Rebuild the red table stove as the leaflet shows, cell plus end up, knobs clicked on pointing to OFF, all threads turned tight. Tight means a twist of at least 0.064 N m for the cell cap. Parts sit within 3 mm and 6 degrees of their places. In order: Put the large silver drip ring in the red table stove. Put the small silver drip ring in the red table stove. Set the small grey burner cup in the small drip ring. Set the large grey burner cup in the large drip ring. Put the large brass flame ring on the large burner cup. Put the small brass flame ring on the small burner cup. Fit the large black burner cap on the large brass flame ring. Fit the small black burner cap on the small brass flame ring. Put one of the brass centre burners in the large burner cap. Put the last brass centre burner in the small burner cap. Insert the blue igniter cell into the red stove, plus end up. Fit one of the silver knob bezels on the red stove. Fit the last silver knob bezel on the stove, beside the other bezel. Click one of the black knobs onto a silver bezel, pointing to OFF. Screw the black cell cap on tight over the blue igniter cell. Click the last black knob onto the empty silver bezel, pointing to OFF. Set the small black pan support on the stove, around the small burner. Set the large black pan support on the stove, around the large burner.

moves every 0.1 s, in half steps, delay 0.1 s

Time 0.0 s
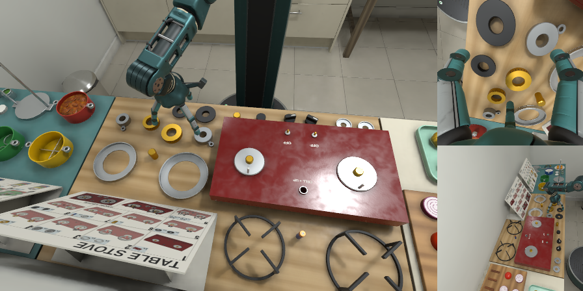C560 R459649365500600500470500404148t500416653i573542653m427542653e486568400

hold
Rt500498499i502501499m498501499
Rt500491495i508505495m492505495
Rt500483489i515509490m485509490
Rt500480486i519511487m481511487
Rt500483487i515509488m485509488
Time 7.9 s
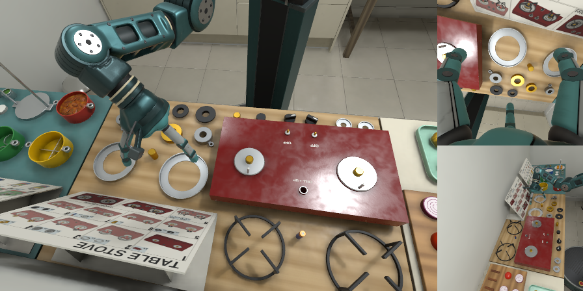C560 R459615320500600500412500548148t500412651i576544651m424544651e480572381

hold
hold
hold
hold
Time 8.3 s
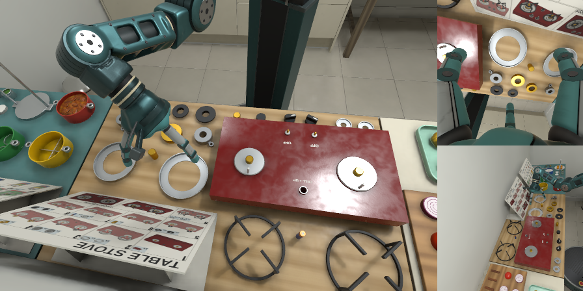C560 R460615320500600500412500548148t500412651i576544651m424544651e480572381

R500504500
R500514500e500514500
R500530500e500532500
R500544500e500544500
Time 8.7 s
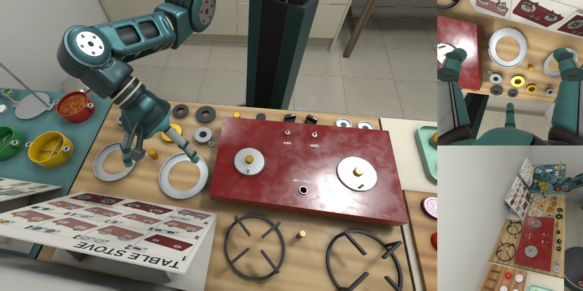C560 R460617320500600500412500548148t500412651i576544651m424544651e481573381

R500552500e502546501
R500550500e502544501
R500546500e500542500
R500540500e500542500
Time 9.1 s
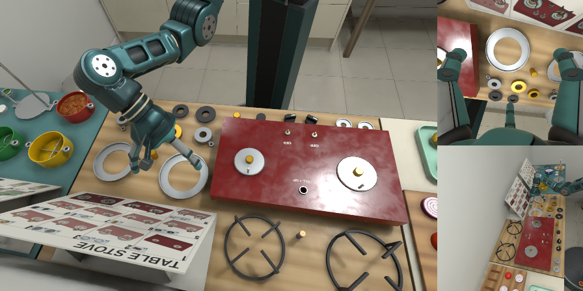C560 R460627320500600500412500548148t500412651i576544651m424544651e481583381

R500542500e500542500
R500540500e500540500
R500540500e500540500
R500532500e498538499
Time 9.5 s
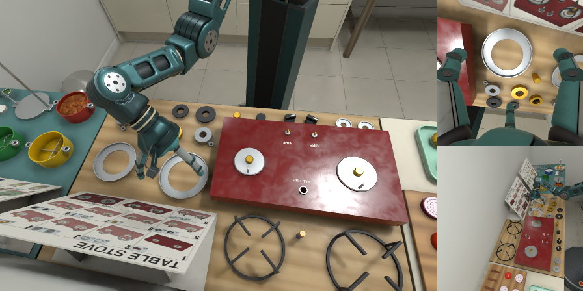C560 R460638320500600500412500548148t500412651i576544651m424544651e481594381

R500520500e499532498
hold
hold
hold
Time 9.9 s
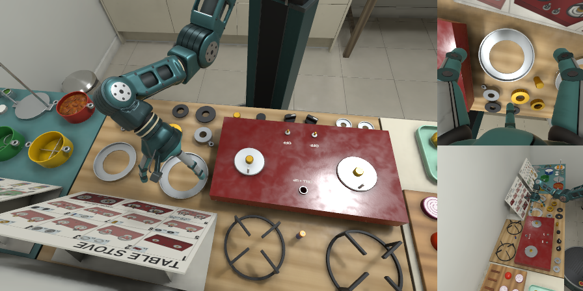C560 R460641320500600500412500548148t500412651i576544651m424544651e480598381

hold
hold
R504518499
R509536498500498500500
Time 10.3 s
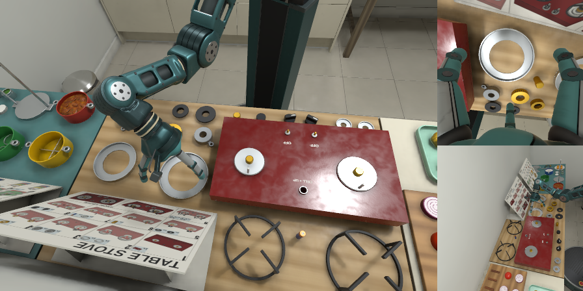C560 R460641320500600500412500548148t500412651i576544651m424544651e481598381

R511548499
R509550498500498500500
R507552498500498500500
R505552497t500506502i496498502m504498502
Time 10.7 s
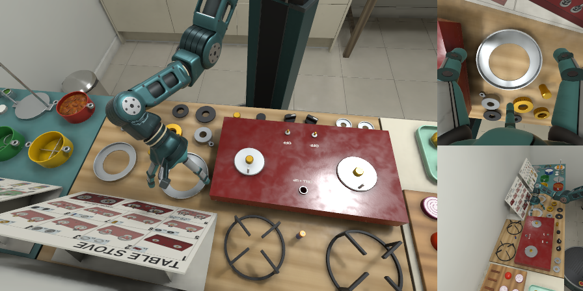C560 R462652319500600501411500546148t500412651i576544651m424544651e482600382

R502546499t500508502i494497502m506497502
R500536500
R499520502t500502500i496498500m504498500
Rt500496499i499500500m501499500
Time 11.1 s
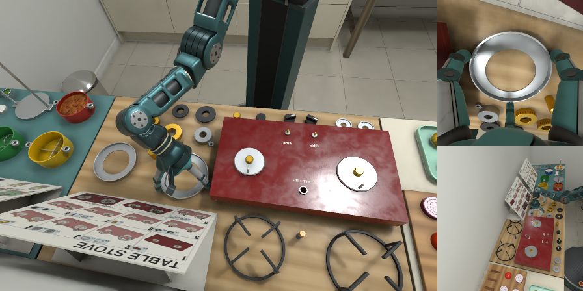C560 R463661319500600501411500546148t500418652i572541652m428542652e483600382

Rt500502501i492495503m508495503
Rt500509503i484491505m516491505
Rt500514505i479488506m520488506
Rt500512504
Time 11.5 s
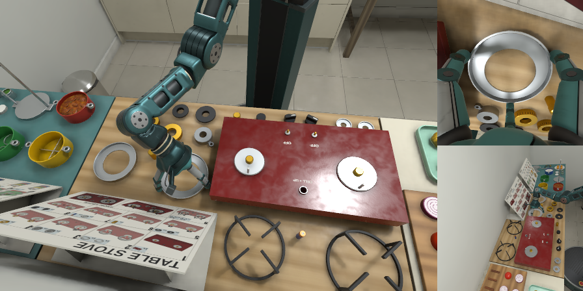C560 R462661319500600500411500546146t500418653i570541653m430540653e483600382

hold
hold
R500484500
R502462499
R507432496498498501500
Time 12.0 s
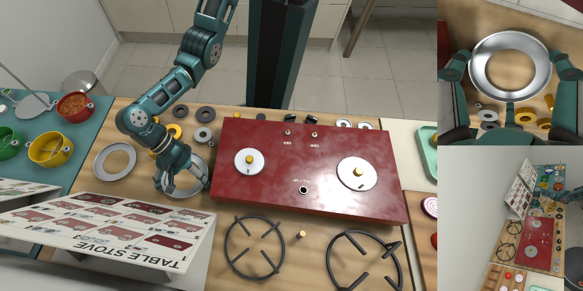C560 R462658319501600501411500546146t500418653i570540653m430540653e483600382

R516410494
R539402486494496500500
R565408474492492500500
R588424468492488500500
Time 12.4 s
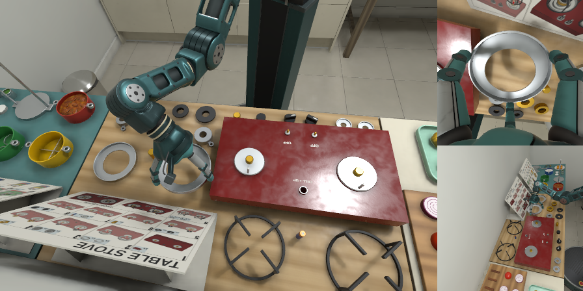C560 R471637316500600496410502543146t500418653i570540653m430540653e486601380

R601438465494484500500
R610456468494480498500
R616468470497478497500
R619482475499478498500
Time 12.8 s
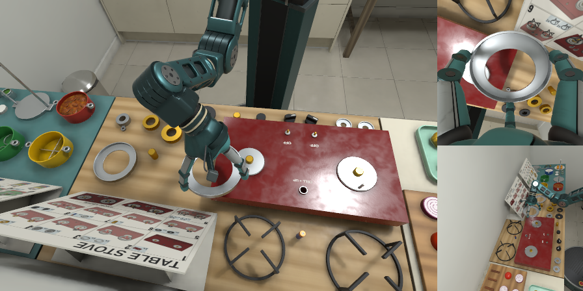C560 R491628309501600491405503532146t500418653i570540653m430540653e493600376

R622490479501476498500
R621496483502474501500
R624500488502472501500
R624502495502472501500
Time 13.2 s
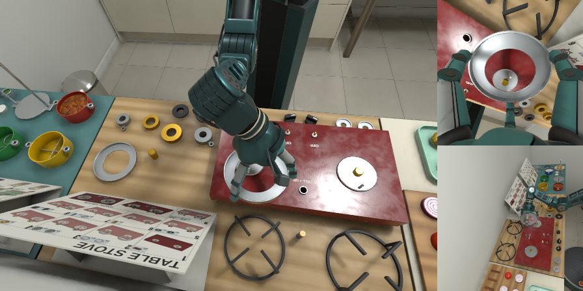C560 R517626305502600493401503514146t500418653i570540653m430540653e506598371

R623502498502472501500
R622500502502472501500
R625500507504472501500
R623500511504472501500
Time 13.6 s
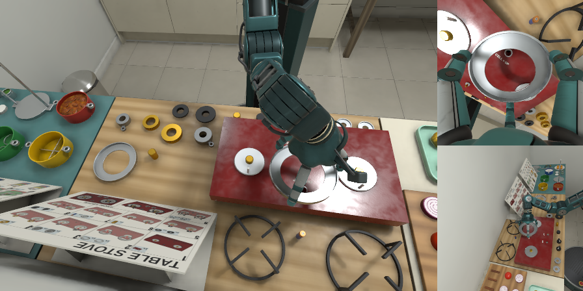C560 R544626305502600495400502492146t500418653i570540653m430540653e520595367

R623502513501472502500
R619514518503474503500
R613528521504474501500
R586548519502480501500
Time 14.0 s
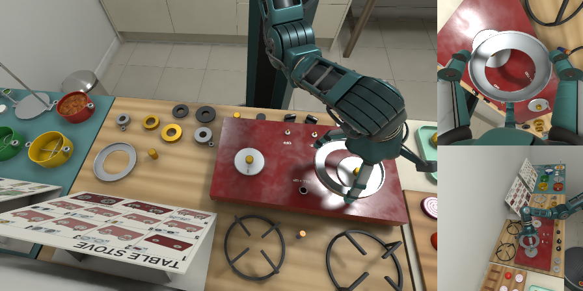C560 R570629309500600499404500472146t500418653i570540653m430540653e535590366

R556564513502486501500
R525558507
R506538502
R498522499
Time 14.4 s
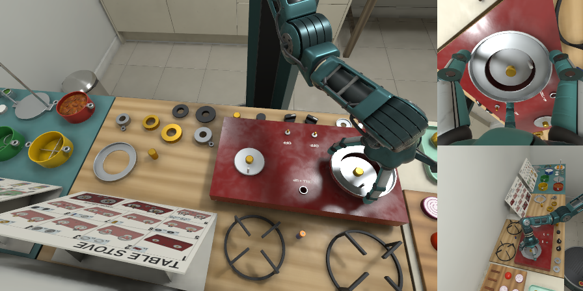C560 R581640311500600500407500464146t500418653i570540653m430540653e543587366

hold
hold
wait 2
R498500499
R498504499
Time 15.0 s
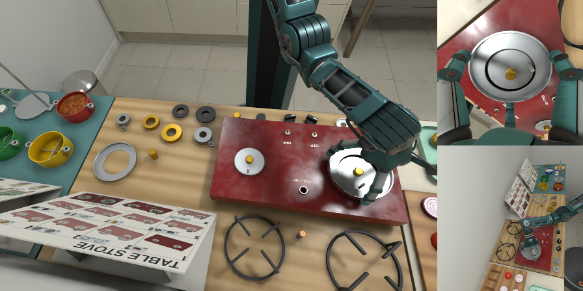C560 R581642311500600500407500464146t500418653i570540653m430540653e542588367

R501506498
R500508500
R500510500
R499512502
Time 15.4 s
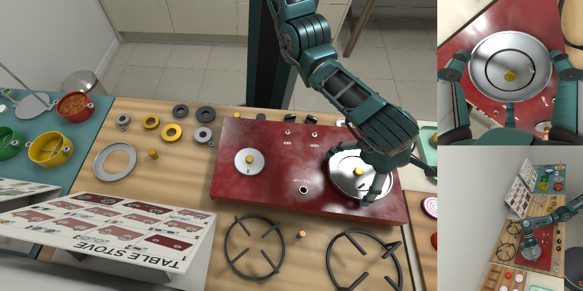C560 R581644311500600500407500464146t500418653i570540653m430540653e542588367

R500510500
R500508500
hold
hold
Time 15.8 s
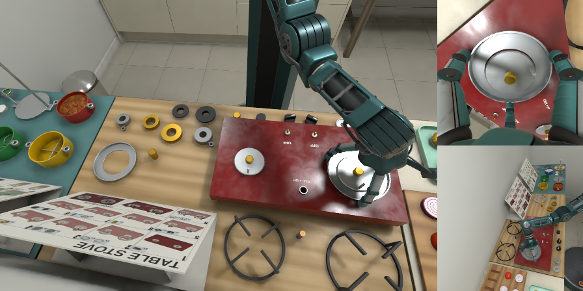C560 R581646311500600500407500464146t500418653i570540653m430540653e543588366

Rt500508502i486492504m514492504
R500500500t500502500i496498501m504498501
Rt500499500i501500500m499500500
Rt500498500i501501500m499501500
R500498500t500498500i501501500m499501500
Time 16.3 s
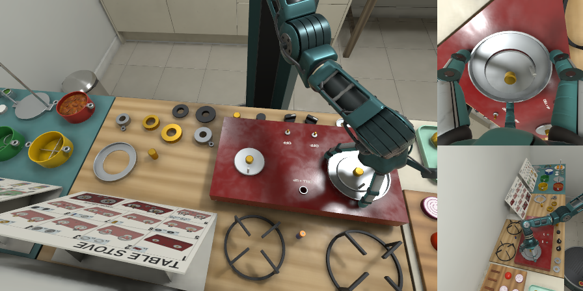C560 R581646311500600500407500464148t500417653i572541653m429541653e543588366

Rt500498499i502501499m499501499
Rt500497498i503502498m497501498
Ri502501499
Rt500498499i502501499
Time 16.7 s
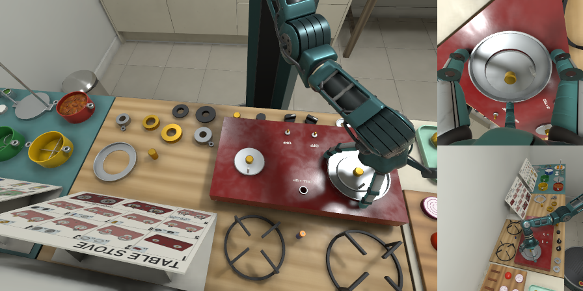C560 R581645311500600500407500464148t500414652i573542652m427542652e543588367

Ri502501499m498501499
hold
R498498499
R496486501m499501500
R489470501500504500500t500505502i498499501m500500501
R462462502500516500500t500506502i496498502m503498502
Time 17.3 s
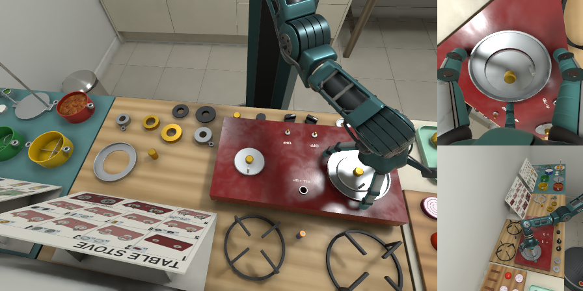C560 R580643311500600500407500464148t500412651i576544651m424544650e542589367

R431460504500528500500m505497502
R401474506501542498500t500501500i501500500m502499501
R382490505501552498500t500503502i496498502m506497503
R375500503502556501500t500498500i498499500m501499500
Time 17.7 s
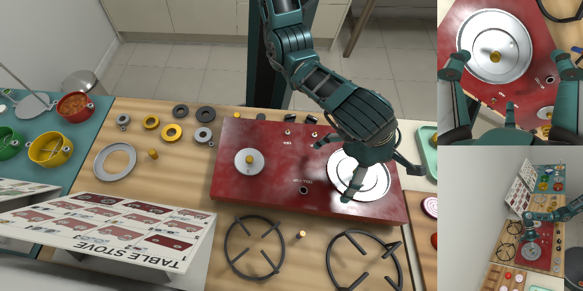C560 R564637311501600499401501488148t500417653i574543652m427542652e530600372

R373500501501556502500t500501501i496498502m505497502
R374500499501556502500t500506502i490494504m511494503
R376502499502558501500t500501500i498499501m501500500
R375502501500558500500t500504500i494496501m504498501
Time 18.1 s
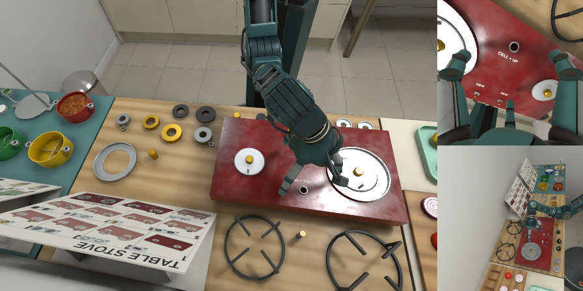C560 R536637311501600500405501531138t500421654i567539655m435538655e517607378

R373500502499556502500t500496498i505503497m493504497
R373500502499556502500
R375500503499556502500
R376500505501554502500
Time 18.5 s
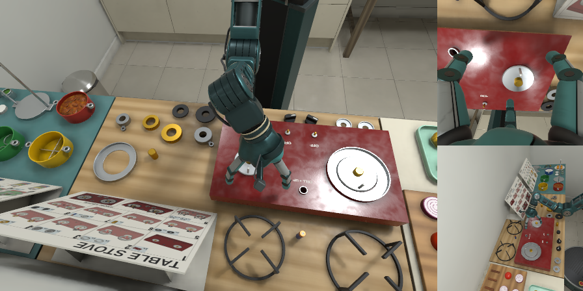C560 R509637312501600500426501568145t500418653i569540653m430540653e506609382

R376500507501554502500
R376500512499552502500
R376500514500552500500
R377500516500550500500
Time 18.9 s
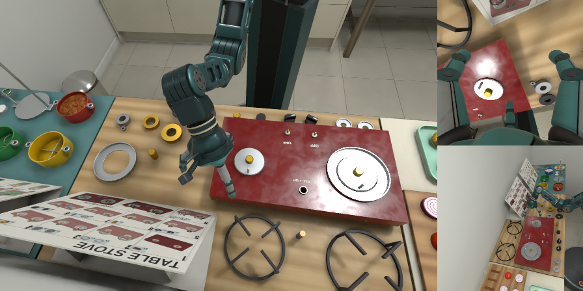C560 R482637314500600500459500591147t500417653i571541652m429541652e495609385

R376500520499550502500
R378500522499548502500
R377500524499546502500
R379498527499546502500
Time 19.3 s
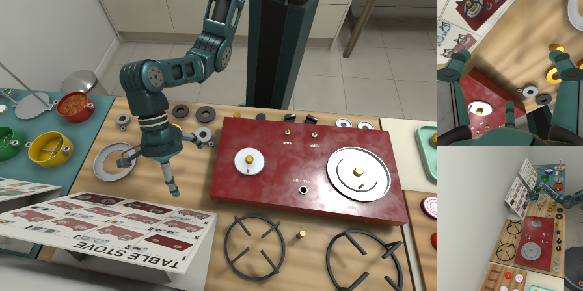C560 R458637318501600500491500600147t500417653i571541652m429541652e488607386

R380500529499546502500
R379506531501544502500
R381516534501542502500
R385530535499540502500
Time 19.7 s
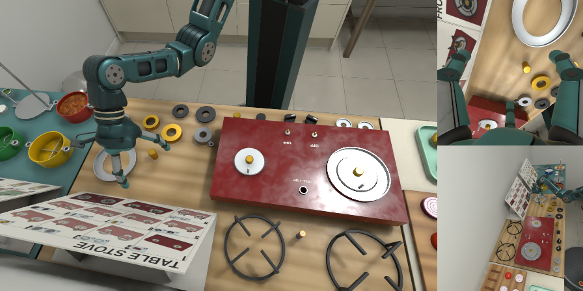C560 R432637324501600500525500597147t500417653i571541652m429541652e477602388

R393544535499536502500
R415556529499528502500
R441564519499520502500
R468556510499510502500
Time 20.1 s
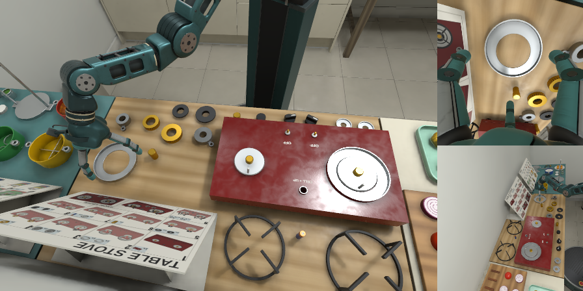C560 R409646331501600500550499587147t500417653i571541652m429541652e467595390

R489540501
R501520498
R502508499499500502500
hold
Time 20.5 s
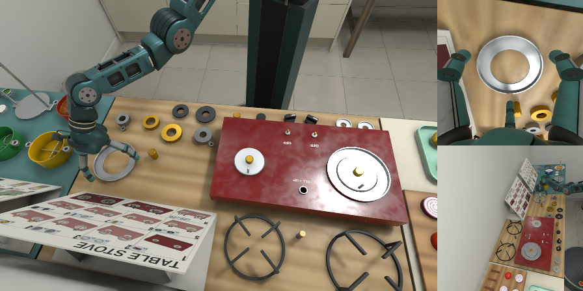C560 R405655333500600500554500584147t500417653i571541652m429541652e464592390

hold
R501512498
R501524498t500503500i497498500m503498500
R500526500t500509500i495497500m505497500
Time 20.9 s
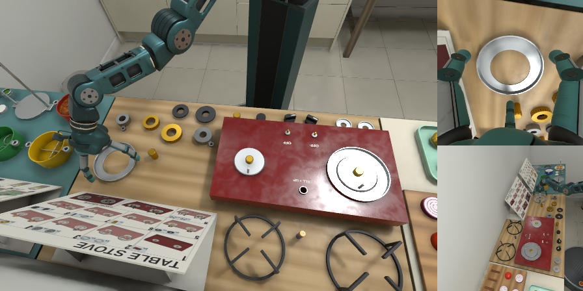C560 R405656332500600500554500584147t500417653i571541652m429541652e465593390

R500524500
Rt500503500i496498500m504498500
Rt500498500i497498501m503498501
Rt500504502i489494503m511494503
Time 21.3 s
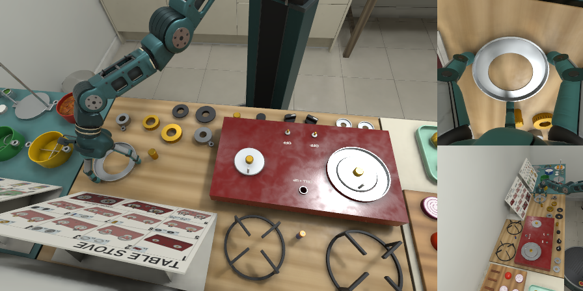C560 R405661332500600500554500584136t500424652i567539652m433539652e464591389

R500502500t500511503i482490504m518490504
Rt500513502i480488503m520488503
Rt500512502
hold
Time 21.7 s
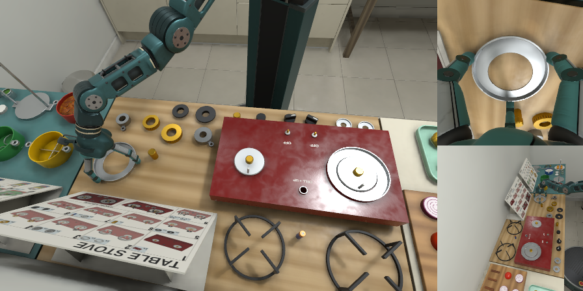C560 R405661332500600500554500584133t500425654i565538653m435538653e464591389

hold
R502482501i480489503
R506460500500498500500
R524432496500494500500
R548414492500492500500
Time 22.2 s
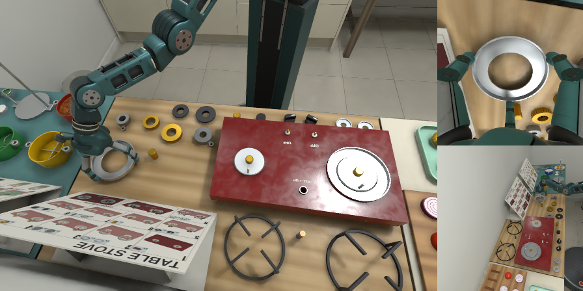C560 R406655332500600500553500585133t500425654i565538653m435538653e465593390

R575414490500486500500
R597424487501482498500
R610440485502478499500
R617454482502474499500
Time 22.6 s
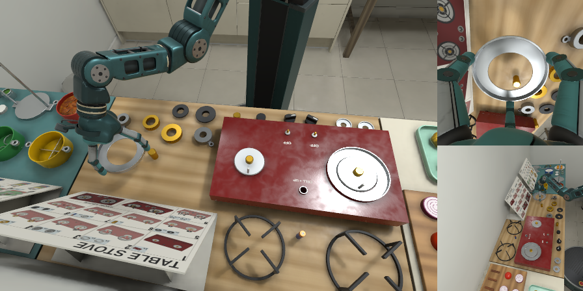C560 R423638330499600499544501590133t500425654i565538653m435538653e473601391

R621470483501472498500
R625480484501472498500
R629490484501470498500
R628496485502468499500
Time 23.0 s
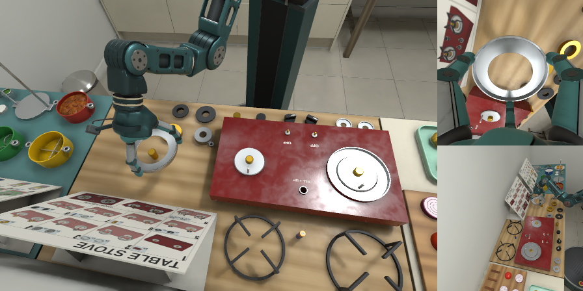C560 R449632327499600499524501597133t500425654i565538653m435538653e485608390

R628500485502466499500
R626500487501466498500
R627500489501466498500
R627500491501466498500
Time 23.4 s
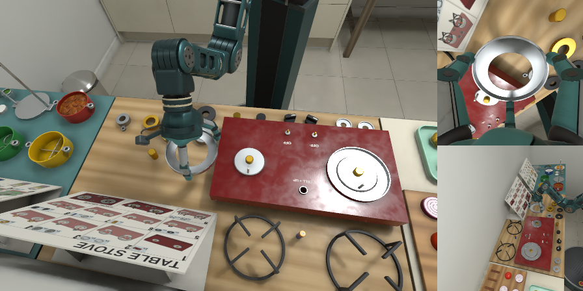C560 R477632324499600500500500600133t500425654i565538653m435538653e497613390

R629500492501466498500
R624506495501466498500
R605524496501470498500
R580542497501478498500
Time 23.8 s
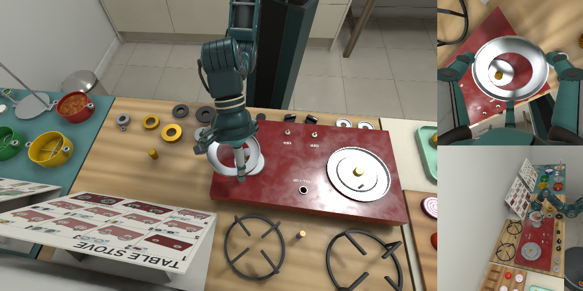C560 R504633322499600500474500597133t500425654i565538653m435538653e508616390

R544546500501488498500
R513540499
R500524500i480489503m520490503
hold
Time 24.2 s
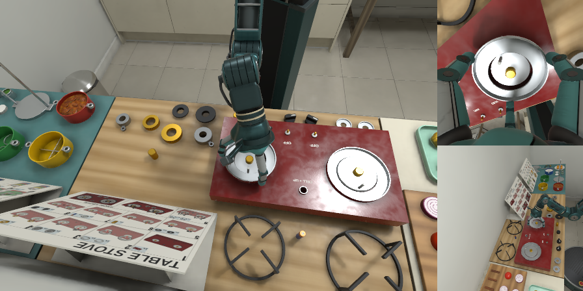C560 R512642322500600500467500594133t500425654i565538653m435538653e513618394

Ri480489503m520490503
Ri480489503m520490503
Ri480489503m520490503
R498502499i479489503m520490503
R498504499498498501500i479490503m520490503
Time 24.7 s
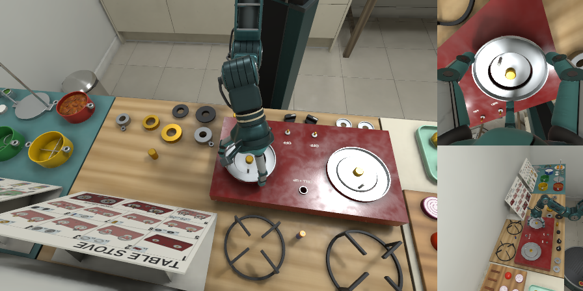C560 R512642322500600500467500594133t500425654i565538653m435538653e513619395

R500508500i479490503m520490503
R502510501500500500500i479490503m520490503
R500510500t500511502i479490503m520490503
R500510500i479490503m520490503
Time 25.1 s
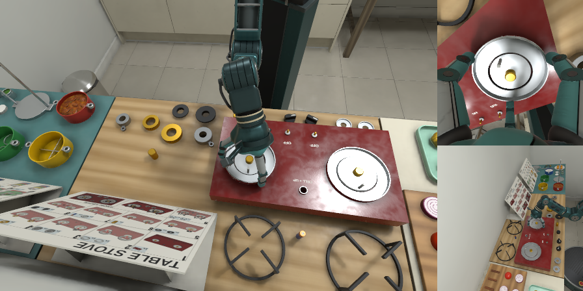C560 R512644322500600499466501594133t500425654i565538653m435538653e513619396

R500510500i479490503m520490503
R500508500i479490503m520490503
Ri479490503m520490503
Ri479490503m521490503
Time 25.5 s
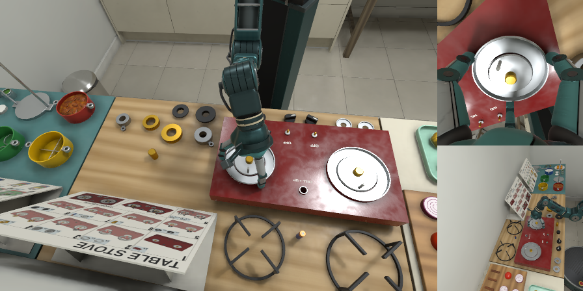C560 R512646322500600499466501594133t500425654i565538653m435538653e513620396

Ri479490503m521490503
Ri479490503m521490503
Rt500506501i489494502m511495502
Rt500501500i499499500m501500500
R500500500t500499500i501500500m499500500
Rt500498500i501501500m499501500
R500498500i501501501m499501501
Rt500498501i502501501m498501501
Rt500496500i503502500m497502500
hold
Rt500497499i502501500
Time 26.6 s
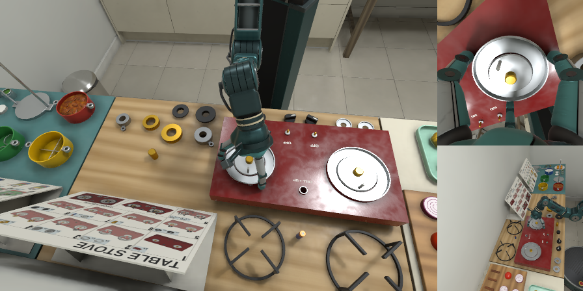C560 R512646322500600499466501594143t500420654i569540653m431540653e513620396

R496490501m499501500
R488474505t500499499
R470462512t500505500i496497500m504498500
R435460526t500511500i491495500m510494500
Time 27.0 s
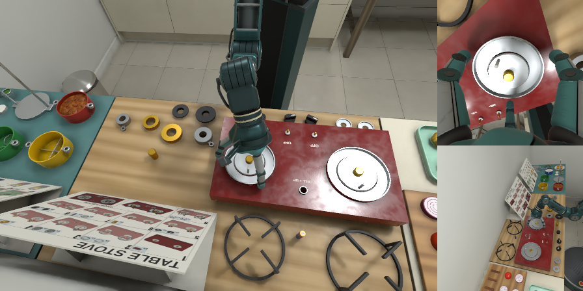C560 R510642323500600499466501594147t500418653i571541653m429541653e513619395

R405470538500498500500t500512500i491495500
R385486547502494501500t500509499i491495499m509495499
R378496552502492501500t500505499i491495499m509495499
R378500552500490500500t500504500i491495500m510494500
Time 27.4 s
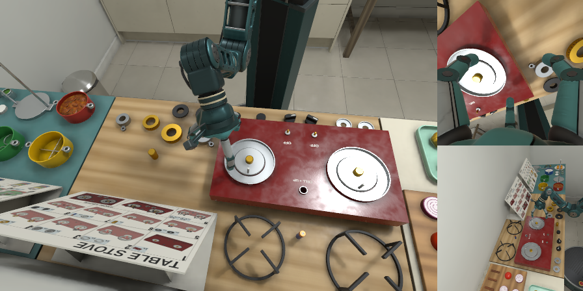C560 R489637331500600499464501593120t500432653i559534653m441534653e504619397

R379500554502488501500t500505500i490494500m511494500
R379500554502486501500t500507500i489494500m511494500
R379500556500482500500t500508500i490494500m510494500
R380500558498482501500t500508500i490494500m511494500
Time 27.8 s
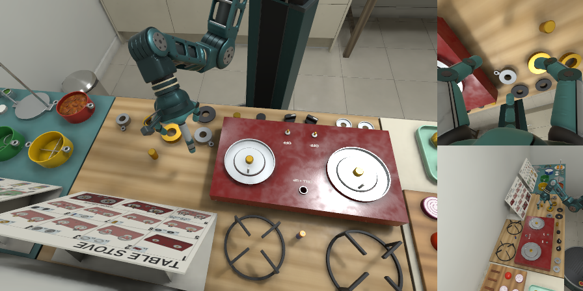C560 R463637343500600499455501589097t500438652i547527652m454527652e491617401

R381496556495484505500t500508500i490494500m510494500
R381492555490486508500t500508500i490494500m510494500
R382492553487488511500t500509500i491495500m504498500
R379496550488490513500t500511500i496497500m504498500
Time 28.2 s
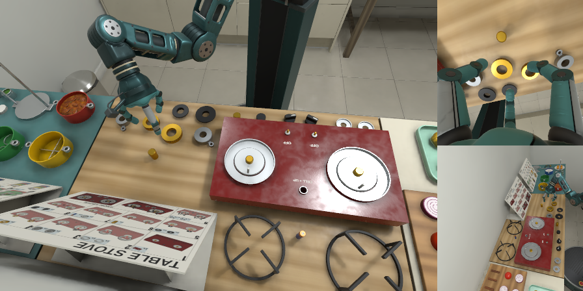C560 R433636356496600491443505582070t500450652i535520653m466520652e474611407

R381508548492488512500t500512500i497498500m503498500
R386526552501484511500t500504500m501499500
R403542550509480507500t500503499i493496498m507496498
R435550540515476498500t500502500i499499500m501499500
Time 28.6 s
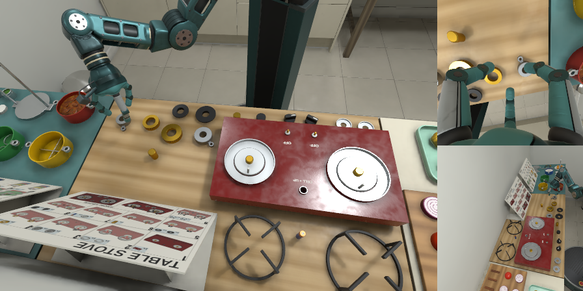C560 R411639366491599489435503576060t500459653i532519653m468519652e464605411

R460554533519474491500t500502500i498499500m502499500
R477550525515478490500t500507499i493496498m507496498
R490544514508486492500t500503500i502501500m499501500
R498530506505492495500t500504499i497498499m504498499
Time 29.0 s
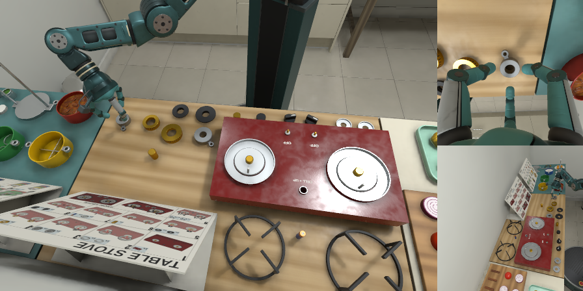C560 R403652373499600499423500564047t500464652i526515651m474515651e451591409

R502514501t500500501i505503502m495503502
Ri503502501
Rt500499501m496502501
hold
